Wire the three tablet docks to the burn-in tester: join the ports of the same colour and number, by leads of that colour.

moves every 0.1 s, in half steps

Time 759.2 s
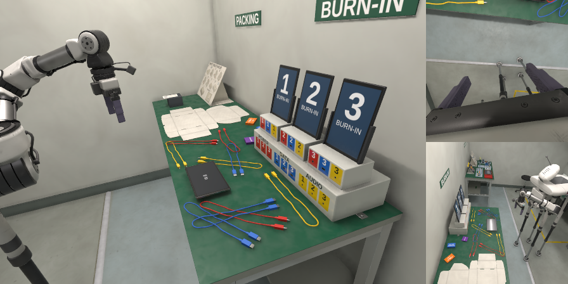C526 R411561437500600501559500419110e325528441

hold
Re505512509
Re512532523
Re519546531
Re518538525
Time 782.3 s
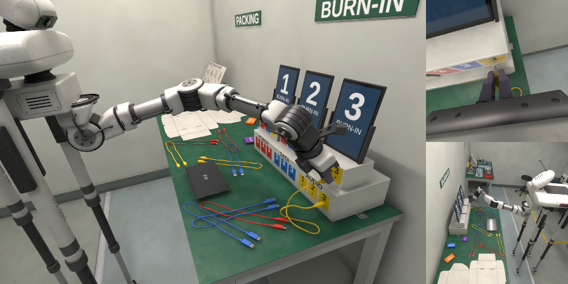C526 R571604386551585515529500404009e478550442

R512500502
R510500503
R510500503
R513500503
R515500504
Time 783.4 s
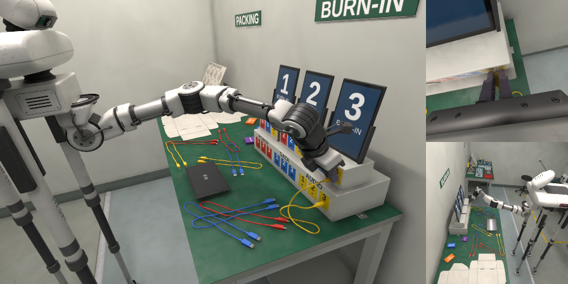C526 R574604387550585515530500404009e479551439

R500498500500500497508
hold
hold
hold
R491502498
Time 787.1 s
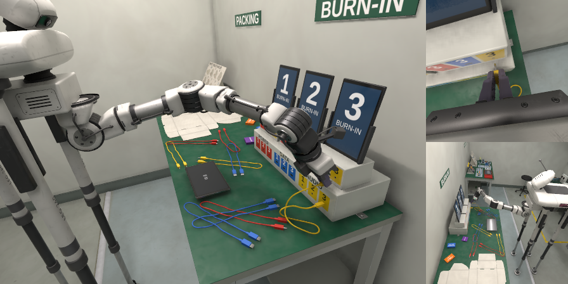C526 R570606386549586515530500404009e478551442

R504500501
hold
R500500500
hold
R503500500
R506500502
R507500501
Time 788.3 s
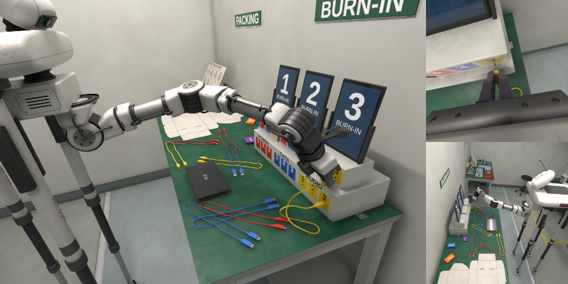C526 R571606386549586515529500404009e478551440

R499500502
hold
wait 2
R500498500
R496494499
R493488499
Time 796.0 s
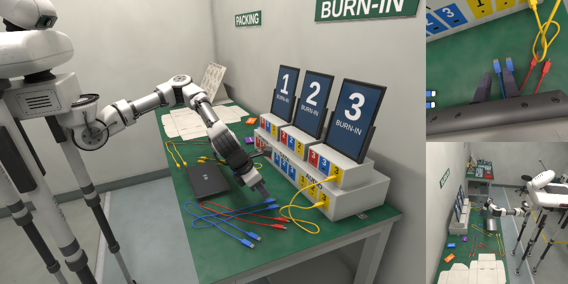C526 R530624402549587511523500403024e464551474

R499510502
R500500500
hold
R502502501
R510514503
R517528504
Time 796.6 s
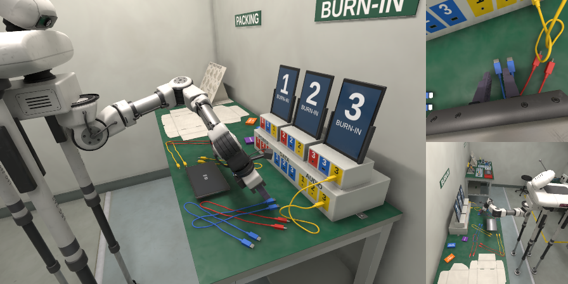C526 R531628403549587511523500403024e464553475

R517534504
R513530503
R509522502e505508494
R503516500
R500512500
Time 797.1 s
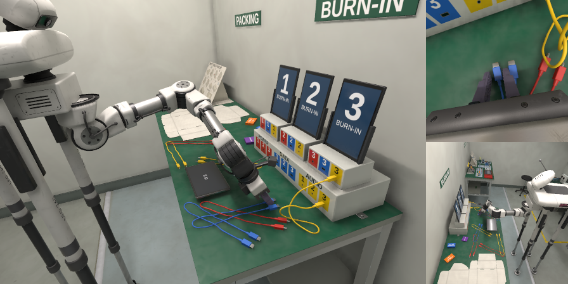C526 R533634403548587511523500403024e466557473

R500510500
hold
R500506500500500500476
hold
hold
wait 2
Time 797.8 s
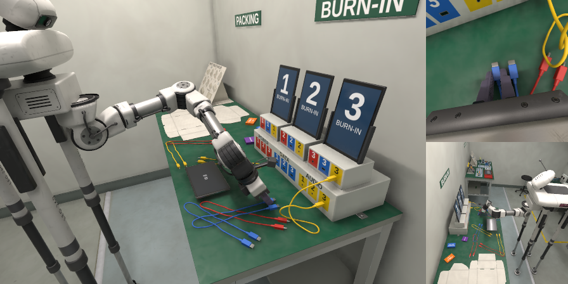C526 R533634403549586512523500403014e466557473

hold
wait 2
R502486510
R502466525500498500500
R506450559500496500500e467468540
R508452592500494500500e452466556
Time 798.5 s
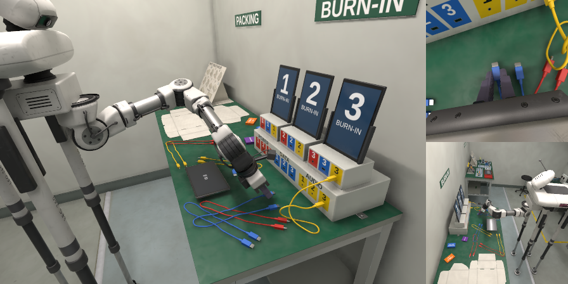C526 R534630407549587512524500403014e463554477

R515470611500492500500e445476561
R522492611500492500500e452490549
R531510585500494500500
R529518553
R519514524
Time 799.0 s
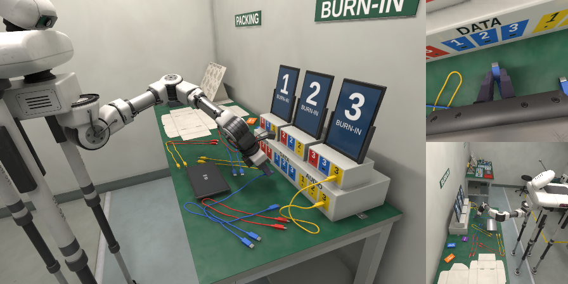C526 R539627432548587514529500404014e453553488

hold
R500500500
hold
hold
hold
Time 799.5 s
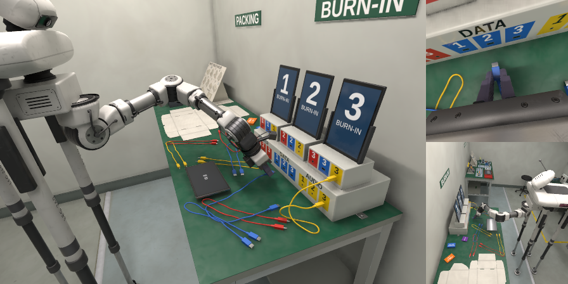C526 R540627433548587514529500404014e453553488

R517500504
R534502509502500501500
R535504511
R525504507e512502489
R512500505e504496495
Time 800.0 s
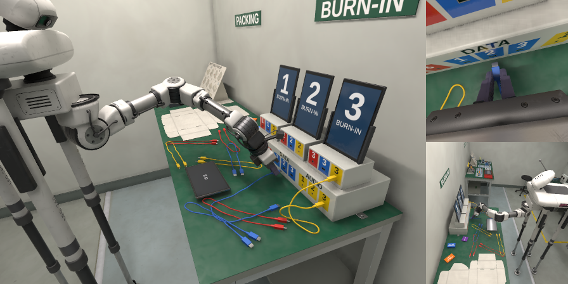C526 R546628435547587515529501404014e455555486

R504498501
hold
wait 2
R503500500
R506500502499500502500
R507500504
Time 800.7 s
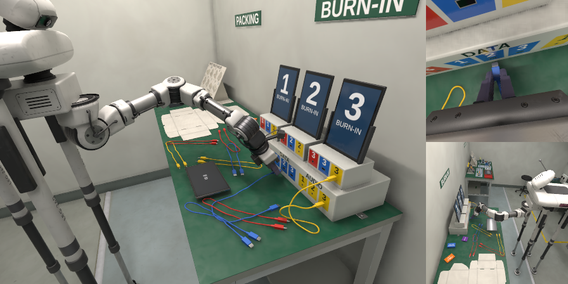C526 R547628436547587515529501404014e456554486

R507500504
R507500501
R507500501
R506500502
R506500502
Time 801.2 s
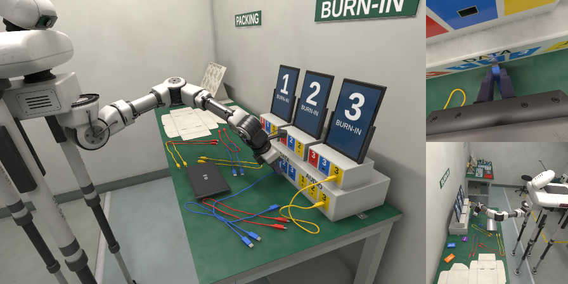C526 R549628436547587515529500404014e456555485

R507500504
R500500500
hold
hold
hold
hold
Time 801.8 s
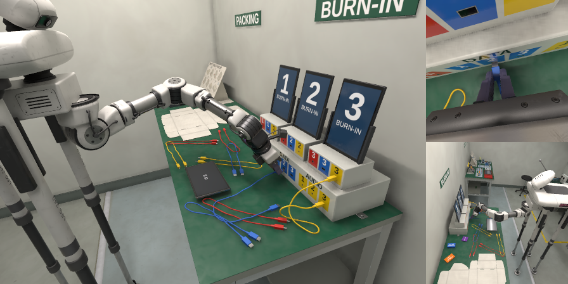C526 R549628436547587515529500404014e456555485

hold
R497494500
R493490499
R494490498
R498494499
R504496501
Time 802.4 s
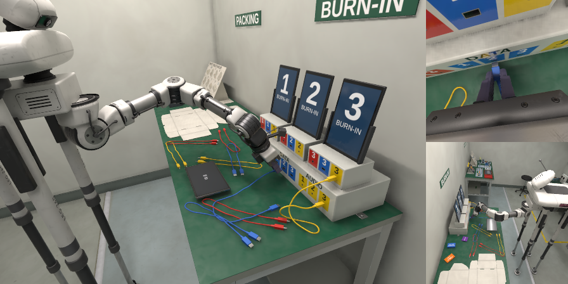C526 R548626436547587515529500404014e456554486

R509498502
R509500502
R507500504
R507500504
R510500503
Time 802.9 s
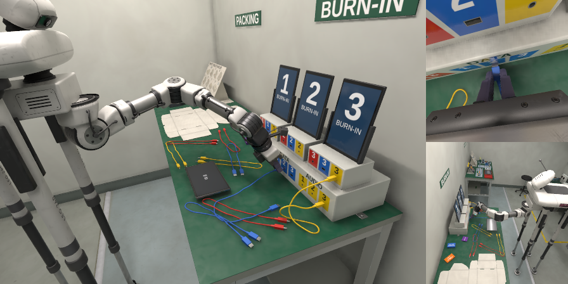C526 R550626436546587514529500404014e456555485

hold
hold
hold
R510500503
R515500504
R519500505
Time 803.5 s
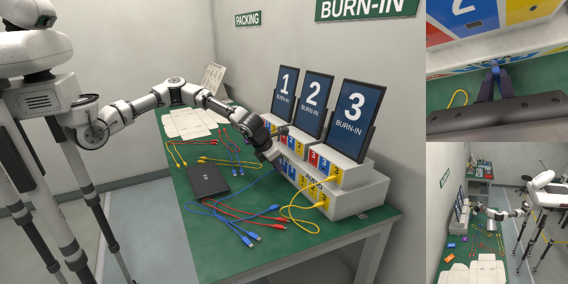C526 R550626436545588515530501404014e457555485

R522500508
R525500507
R523500506
hold
hold
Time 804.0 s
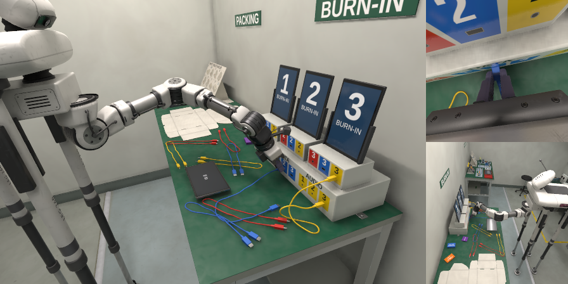C526 R551626437544588514529501404014e457555484

R510500503
R500500500e492490506
R498500499
R498500499
hold
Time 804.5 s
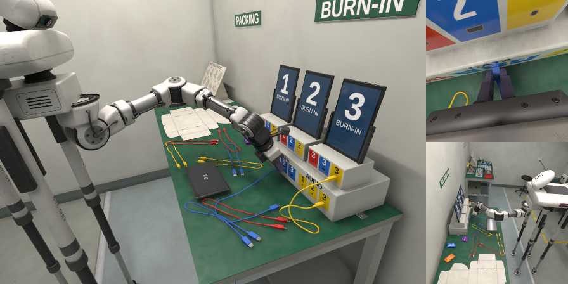C526 R551626437547587515529500404014e457554485

hold
hold
R498500499500500500510
hold
hold
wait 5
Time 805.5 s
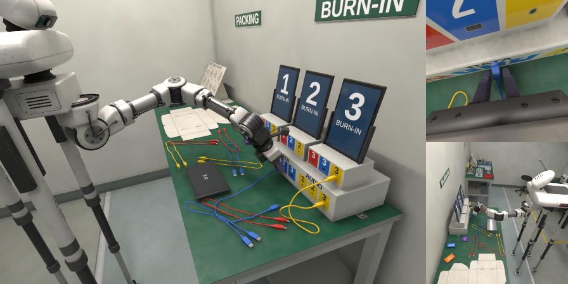C526 R551626436547587515529500404024e457554485

R488484495
R476466485
R458450466500508500500
R445446444500520500500e481464510
R434452423500536500500e480462509
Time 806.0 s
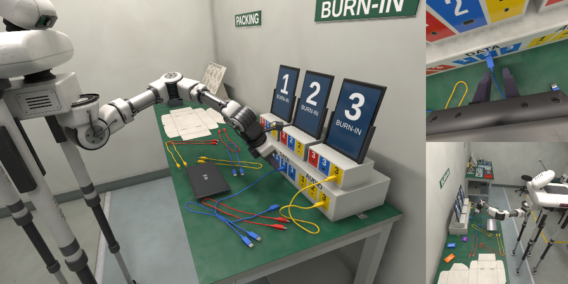C526 R543617430548587512523500403024e454549486

R431462407500548500500e484472507
R432476397500556500500e492488504
R434488391500558500500e501496498
R435500387498558499500e512502489
R436510386497558500500
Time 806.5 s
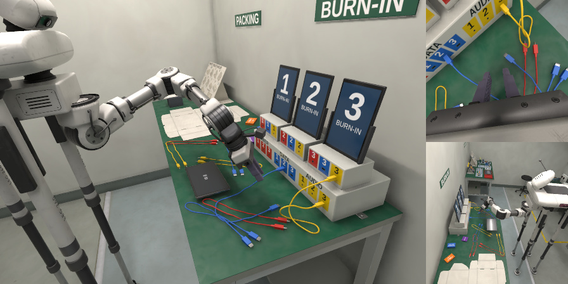C526 R527611406549587491481501402024e452545486

R439520388499558502500
R445528390500556500500e535524470
R450540397500544500500e541526459
R460548410500530500500e544530453
R478550438e535532464
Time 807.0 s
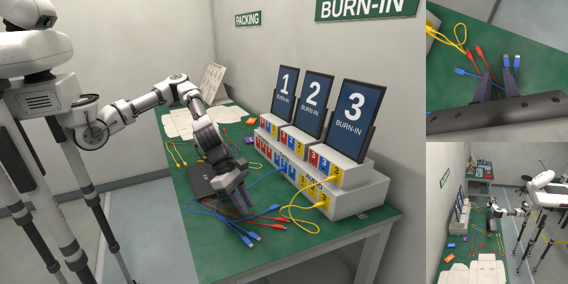C526 R513619378540587471440501420024e462551478

R492542465499504502500e523526475
R499526486
hold
R500500500498500499500
hold
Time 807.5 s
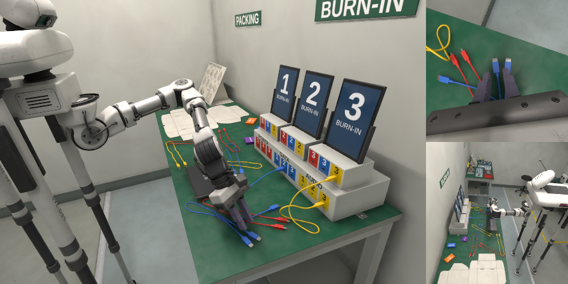C526 R511626371539587468436500423024e465555474

hold
R517504488500504500497
R533508475500506500500
R541518469502508501500
R537524471500506500500
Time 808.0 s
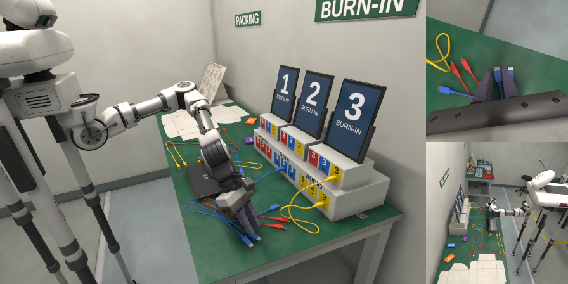C526 R517628367537587467434500425021e468557470

R524522481
R510516490e506502489
R505514497e504498493
R504514498e503508497
R503512497
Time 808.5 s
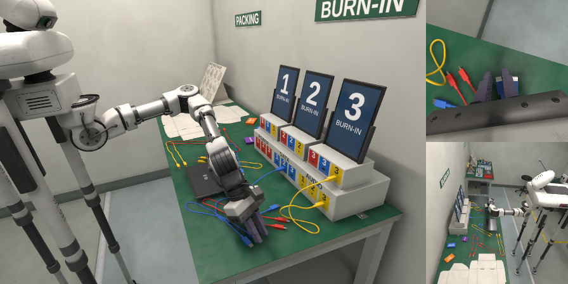C526 R520632364537587466433500426021e470560467

R500510500
R492506506
R486502514
R483500517
R483500517
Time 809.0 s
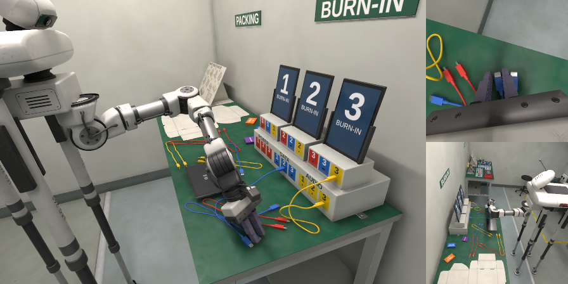C526 R518634366537586466433500426021e469561469

R482502516
R483504514
R490506510
R497508503
hold
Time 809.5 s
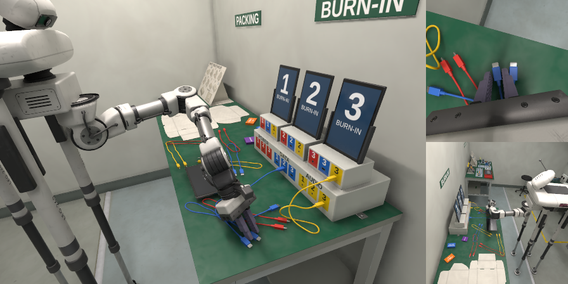C526 R515634369537586466433500426021e467562472

hold
R500506500502502501479
hold
hold
hold
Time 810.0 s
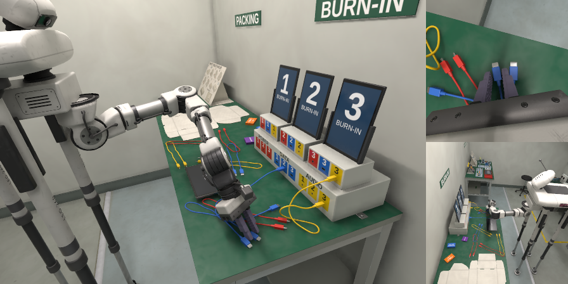C526 R515634369537587466432501427019e467561472

hold
hold
hold
hold
R502486501e500482497
R503462503500498500500
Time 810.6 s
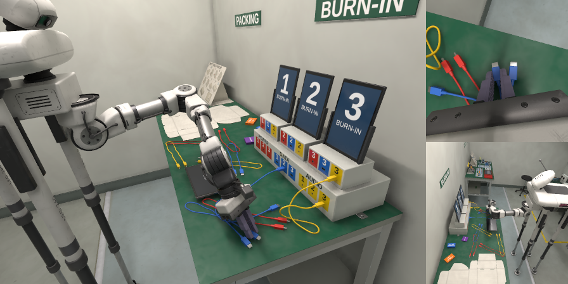C526 R515633369537587467432500427014e467560472

R507428511500490500500
R511410525500480500500e483444514
R522408552500464500500e475440521
R533418576500448500500e470444524
R542440597500440500500e468456526
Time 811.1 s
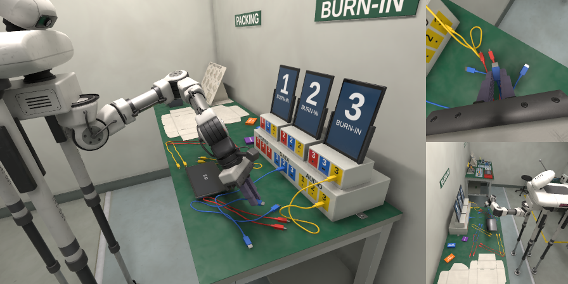C526 R519613379544587476452500412014e462547476

R549462607500440500500e469470529
R552488613500440500500e475484524
R554508614502438501500e484494516
R556528608503438500500e496506507
R557544598501442498500e506522502
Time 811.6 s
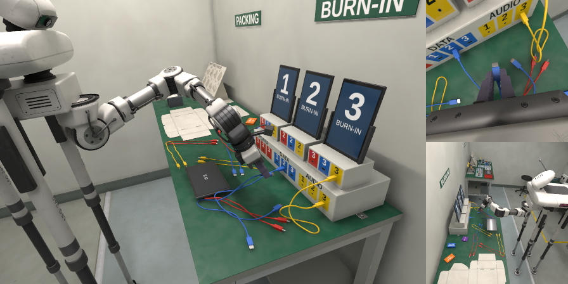C526 R534612411549587505510500401014e457544481

R556564577500454500500e515534494
R550572556500470500500e519540490
R539564532501484498500e519536487
R526548516
R513526506
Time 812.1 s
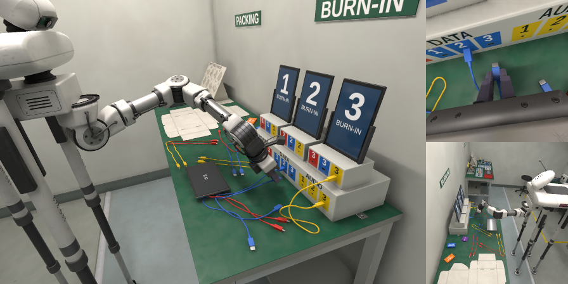C526 R544627422548587515530500405014e460552480

R504510501
hold
hold
hold
R513494503
R525488505501500496500
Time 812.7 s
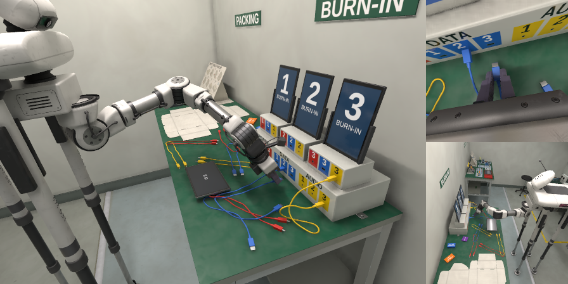C526 R545627422548586515530500405014e461553479

R531490507
R526496509
R522500508
R516500506
R513500503
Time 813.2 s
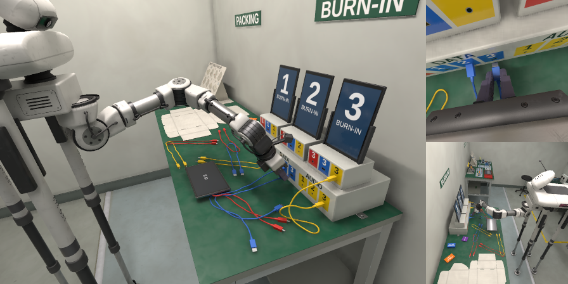C526 R551626423549586515530500405014e462555478

R510500503e504498495
R510500503e504498495
R512500505e504498495
R513498503
R515500504
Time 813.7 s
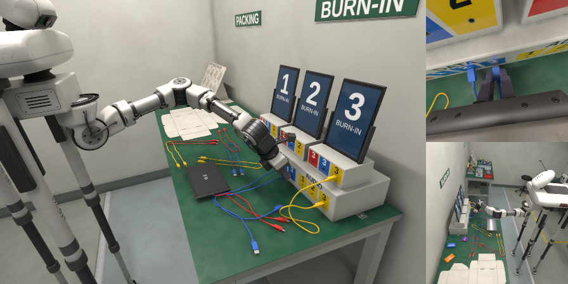C526 R553626424549586516530500405014e463554477

R517500504
R522500505
R523500506
R526500506
R523500506
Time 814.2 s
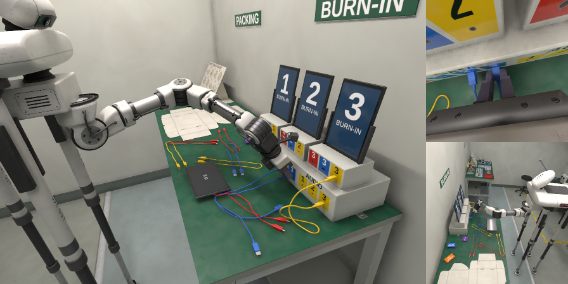C526 R555626425547587516530501405014e464555476

hold
hold
R509500502
R501500498
R498500499
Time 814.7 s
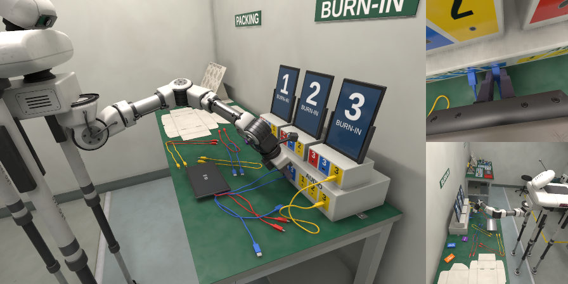C526 R555626425549586516530500405014e463555477

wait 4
R497498497
hold
hold
R500500500500500500500
hold
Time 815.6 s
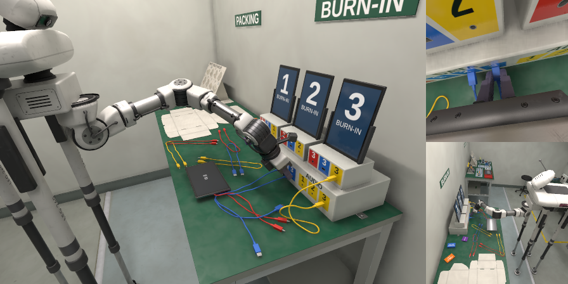C526 R555626425550585516530500405014e463555477

hold
hold
R500500500500500500510
hold
hold
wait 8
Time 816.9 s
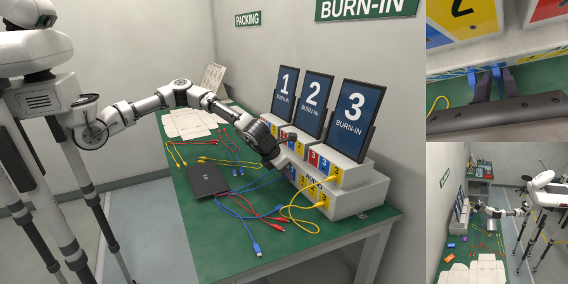C526 R555626425550585516530500405024e463555477

R502500501499502502500
hold
R499500502500500500500
hold
hold
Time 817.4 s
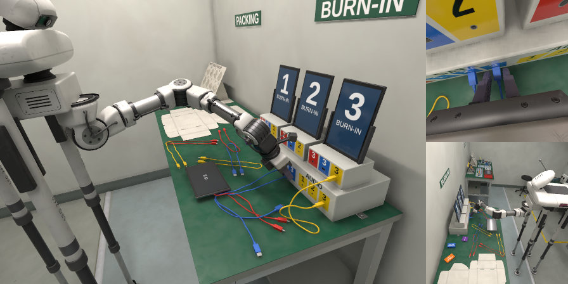C526 R555626425549586515530500404024e463555477

R490488500
R477472499500502500500
R461462510500520500500
R448460522499544502500e434468568
R444468534499568502500e414478582
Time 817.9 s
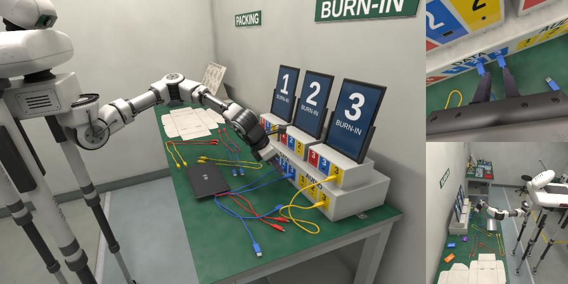C526 R546618428551586505509500400024e456551485

R445478535499584502500e406494583
R450488536499590502500
R454492537500588500500
R454498537500584500500
R457502537500584500500e454578534
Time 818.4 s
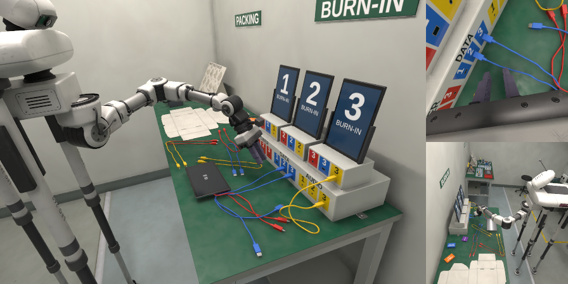C526 R533616437540586469438500422024e435556502

R454504540500586500500e465590523
R450510545500590500500e481576510
R447514549500590500500e489546504
R444524552500580500500
R449532549500562500500
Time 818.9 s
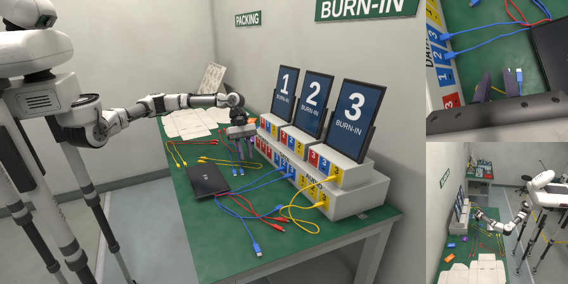C526 R521619448511586451402500478024e429572505

R462538534500536500500
R477536515503514500500
R491522505
hold
R500500500500500500500
hold
R500504497500502500500
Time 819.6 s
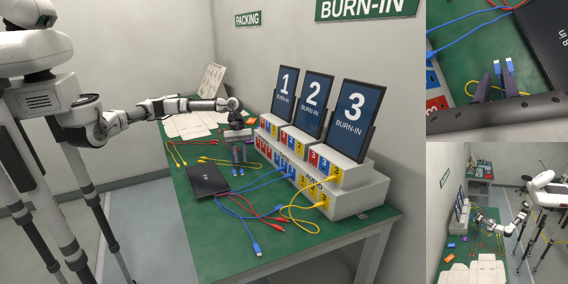C526 R515626453503587450400500494024e427577506

R502518491500506500500e508500496
R503530487500508500500
R503534487
R500528490
R499522494
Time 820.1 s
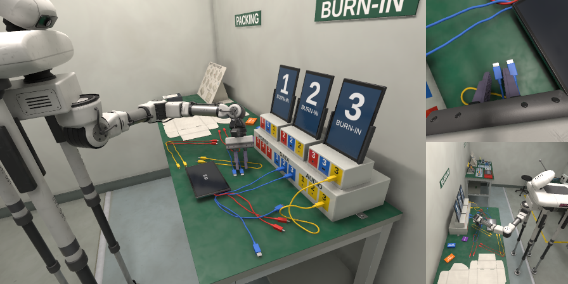C526 R516633450501587450400500498024e429579505

R500516497500500500500
R501512498
R500508500
R500504500
hold
R500502500500500500476
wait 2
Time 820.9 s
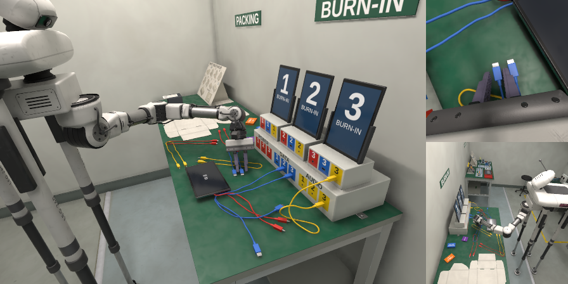C526 R516635450501587450400500499024e429581504

hold
hold
hold
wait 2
R505484497500496500500
R512466492500486500500
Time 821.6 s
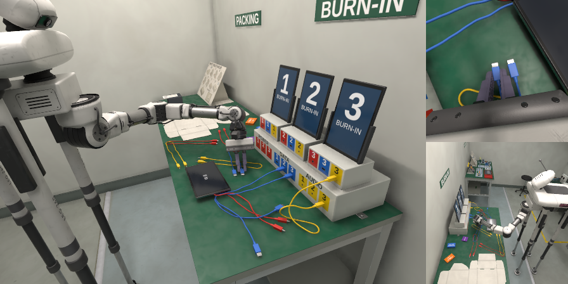C526 R516634450502587450400500497014e429581504

R520462488502458501500e490470510
R526472488502428501500e473466517
R529478487500410500500e466464519
R527484489498404499500e472460516
R528488492500406500500
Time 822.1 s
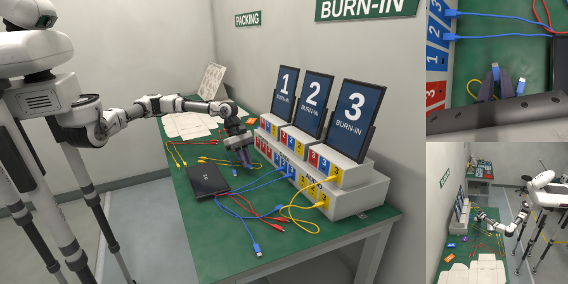C526 R523627447530587460420501440014e424572508

R526490493499410502500
R526492493499410502500
R525496495500404500500
R528498497500402500500
R530500498500404500500
